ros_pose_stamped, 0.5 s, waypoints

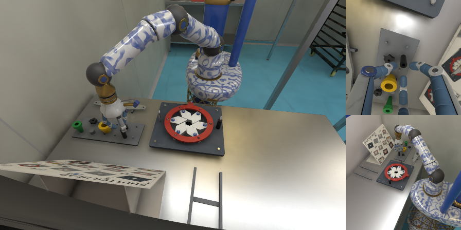R 536 -363 95, 0 1 -100, 98 -22 0, 32, tips 0 -24 146, 20 12 146, -21 12 146. Base. Camera 920 -62 620, -67 -12 -73, -17 99 -1
pose: {position: {x: 0.5361, y: -0.3631, z: 0.0947}, orientation: {x: -0.781, y: -0.624, z: -0.005, w: 0.003}}
gripper: {position: 0.0315}
thumb: {thumb_x: 0.0000, thumb_y: -0.0238, thumb_z: 0.1463}
index: {index_x: 0.0203, index_y: 0.0119, index_z: 0.1463}
middle: {middle_x: -0.0207, middle_y: 0.0120, middle_z: 0.1464}
base: {forward: 0.0000, left: 0.0000, turn_left: 0.000}

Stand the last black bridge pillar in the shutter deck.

pose: {position: {x: 0.5375, y: -0.3630, z: 0.0588}, orientation: {x: -0.781, y: -0.624, z: -0.005, w: 0.003}}
gripper: {position: 0.0318}
thumb: {thumb_x: 0.0000, thumb_y: -0.0236, thumb_z: 0.1464}
index: {index_x: 0.0206, index_y: 0.0120, index_z: 0.1464}
middle: {middle_x: -0.0200, middle_y: 0.0114, middle_z: 0.1461}
base: {forward: 0.0000, left: 0.0001, turn_left: 0.000}
